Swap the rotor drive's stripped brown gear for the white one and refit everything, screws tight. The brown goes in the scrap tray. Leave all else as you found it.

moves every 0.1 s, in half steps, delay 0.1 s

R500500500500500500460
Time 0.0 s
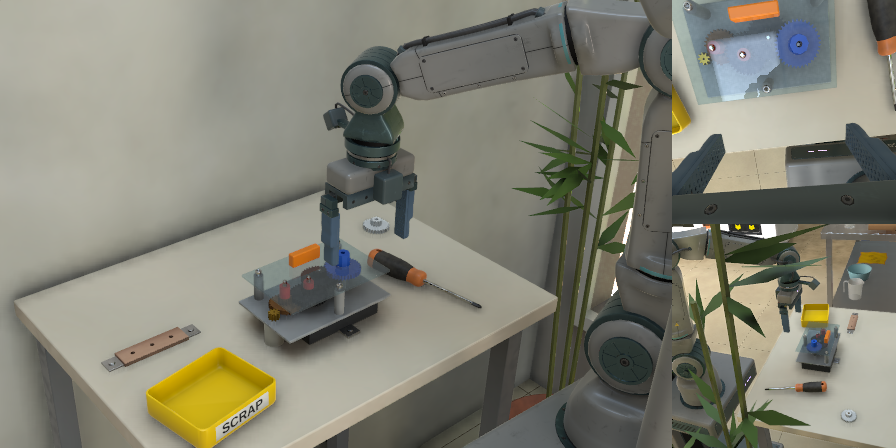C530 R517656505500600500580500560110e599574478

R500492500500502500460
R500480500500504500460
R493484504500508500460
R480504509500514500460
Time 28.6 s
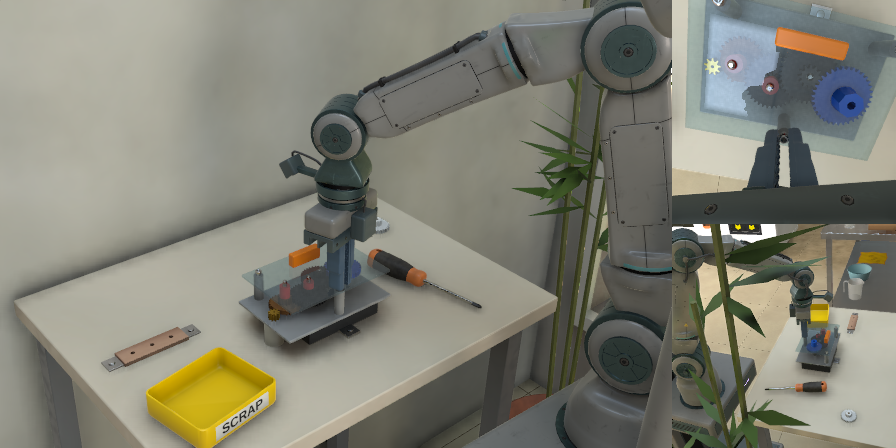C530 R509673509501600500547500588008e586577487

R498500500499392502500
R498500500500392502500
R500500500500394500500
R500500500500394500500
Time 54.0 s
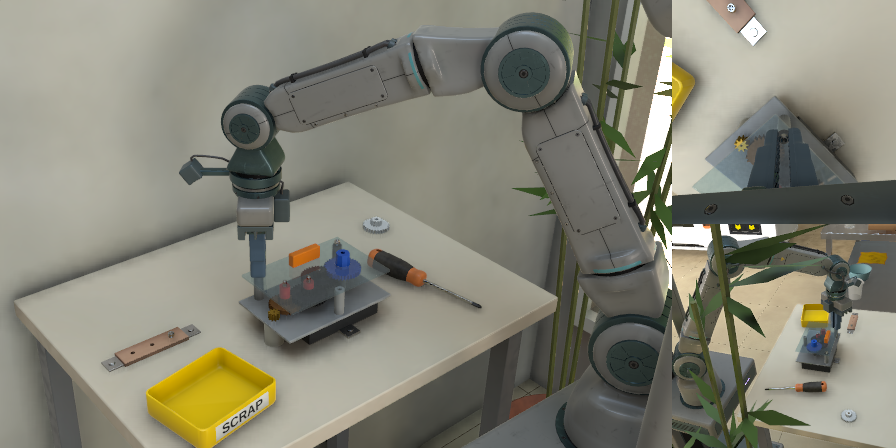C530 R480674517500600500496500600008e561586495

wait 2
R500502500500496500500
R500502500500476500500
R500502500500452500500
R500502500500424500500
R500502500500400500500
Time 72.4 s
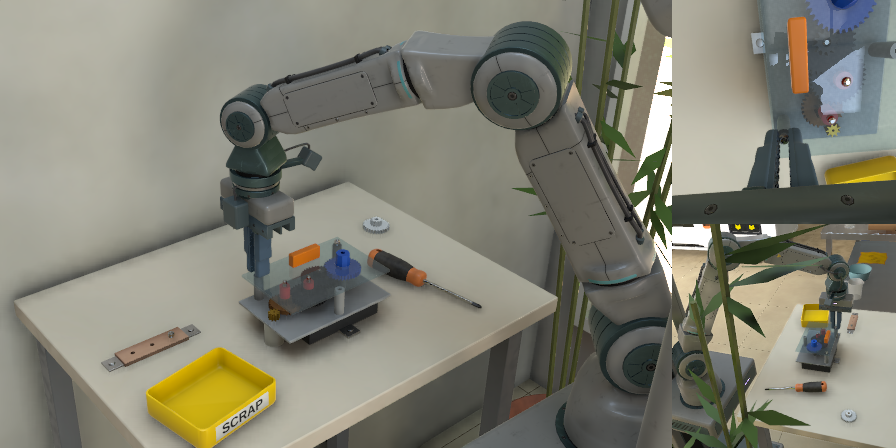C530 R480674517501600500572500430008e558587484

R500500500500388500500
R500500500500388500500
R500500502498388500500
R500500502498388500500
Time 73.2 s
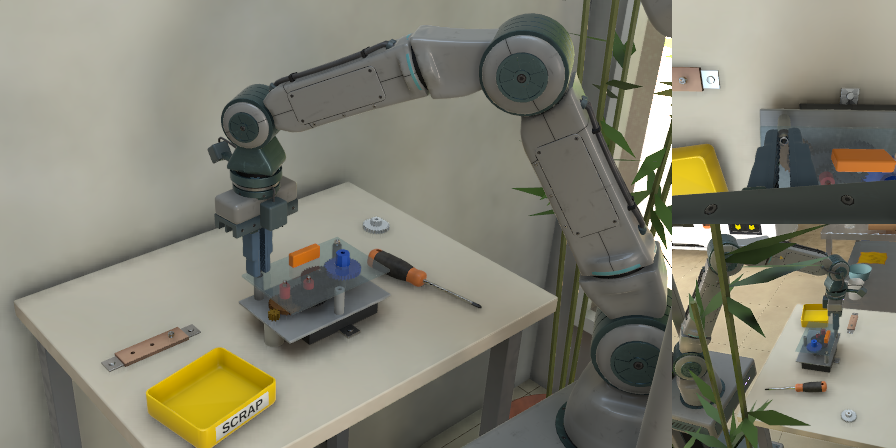C530 R480674517500600500562500578008e561586492

R500500502500388500500
R500500502500388500500
R500500502500388500500
R500500500500386500500
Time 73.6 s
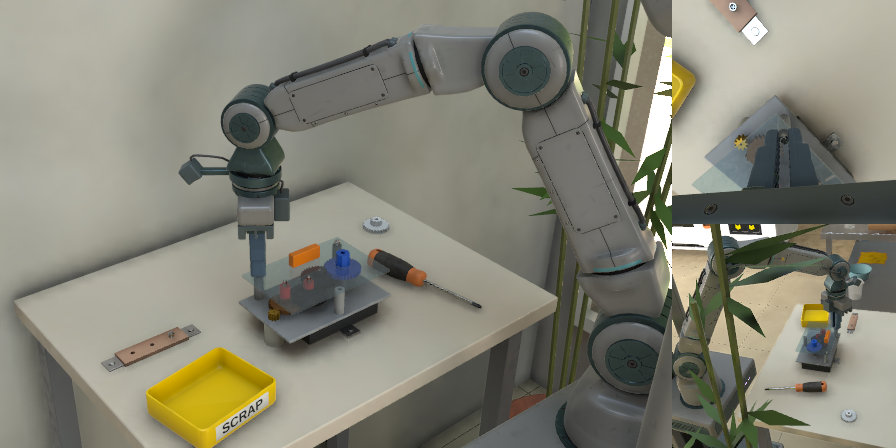C530 R480674517501600500485500599008e562586496

R500500500498386500500
R500500500498388500500
R500500502500388500500
R500500502500388500500
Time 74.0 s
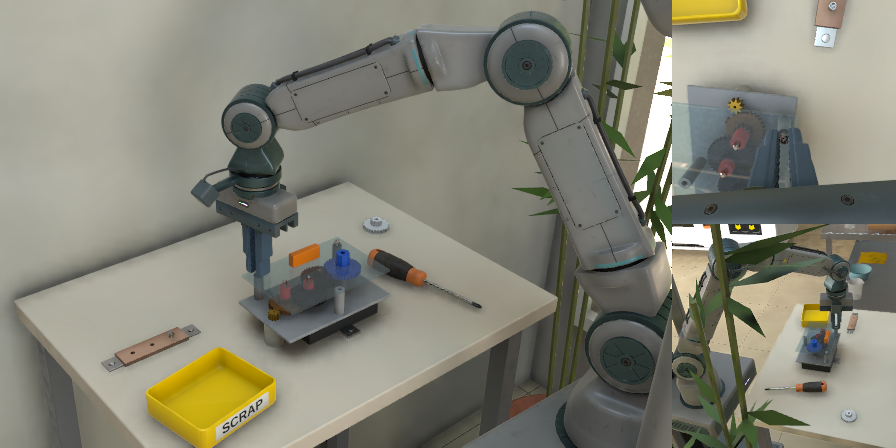C530 R480674517500600500416500555008e563587500

R500500502500388500500e503502514
R500500502498388500500
R500500502500386500500
R500500502500386500500
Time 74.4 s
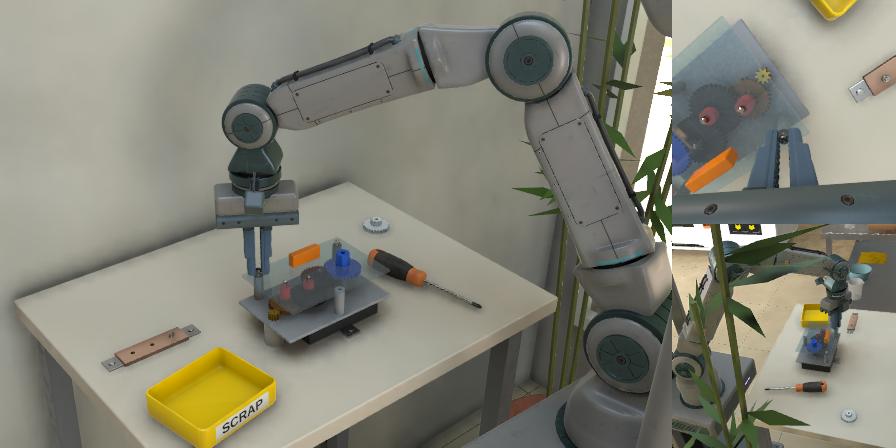C530 R480674517500600500403500475008e563587504

R500500502500388500500
R500502502498404500510
R500502502500480500507
R500500500500562500500
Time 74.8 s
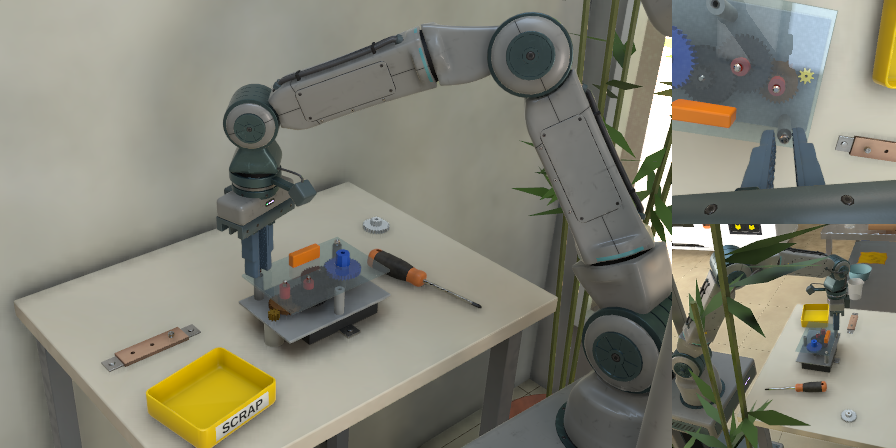C530 R480674517500600500443500418018e565589509

R499498496500604500500
R500498498500614500500
R500500500502614500500
R500500500502612500500
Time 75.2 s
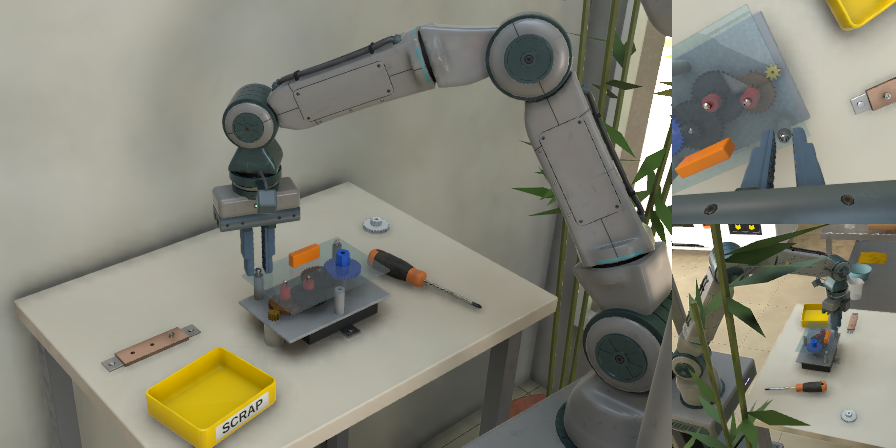C530 R480674517500600499402500478015e564588505

R500500500500612500500
R500498500500612500500
R502498500502612500500
R500500500502614500500
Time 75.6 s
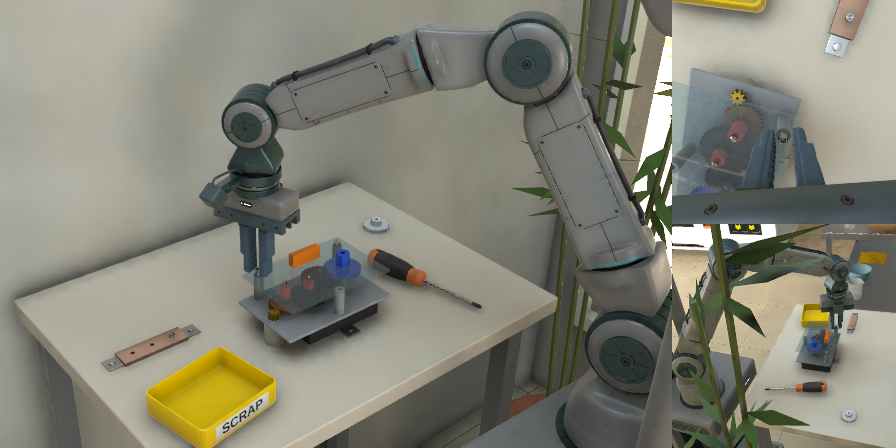C530 R480674517500600500418500557015e563587501

R500500500500614500500
R500500500500612500500
R500500500500612500500
R500500500500612500500
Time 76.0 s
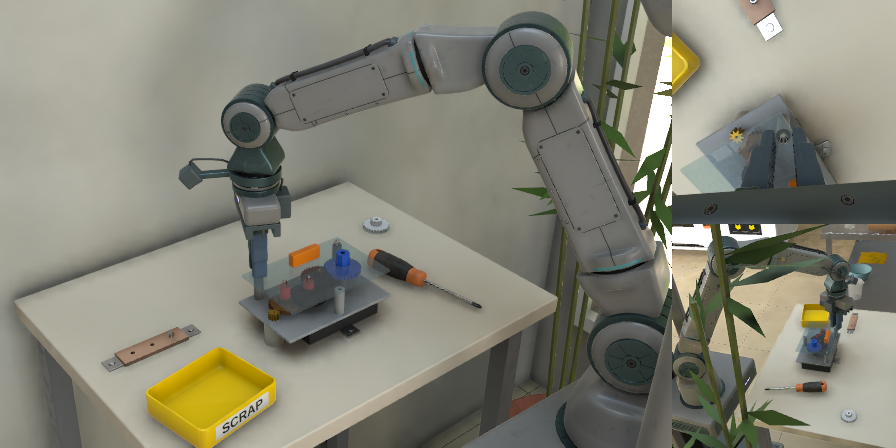C530 R480674517500600500487500599015e562586497

R500500502500612500500
R500500500500614500500
R500500500500614500500
R500498500500612498500
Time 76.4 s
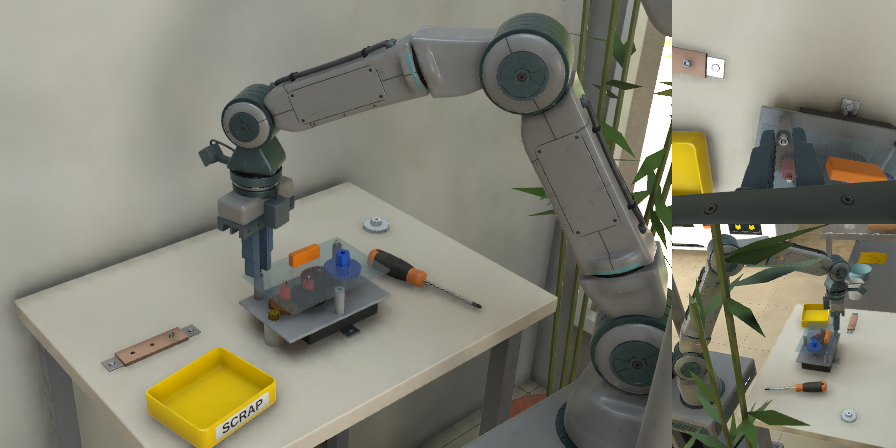C530 R480674517500600500565500576015e561586493

R500498500500612498500
R500500500502612500500
R502500500502612500500e494502475
R502500500500612500500
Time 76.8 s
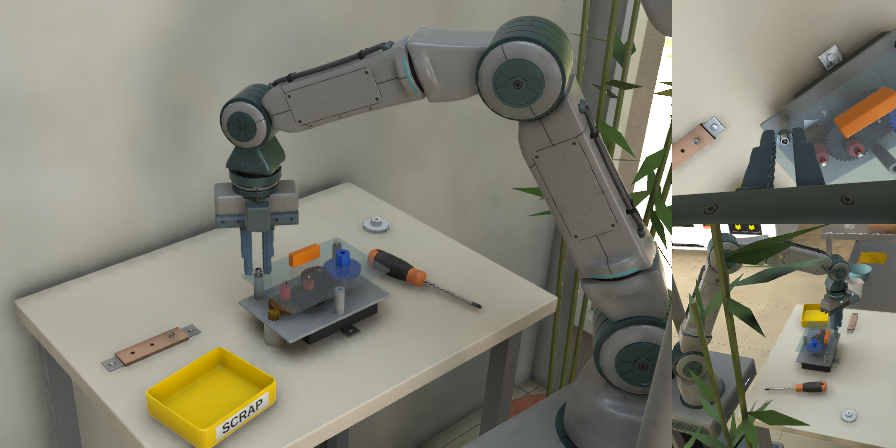C530 R480674517500600500600500503015e559586489

R500500500500614500500
R500500502500614500500
R500500500500612500500
R500500498500612498500
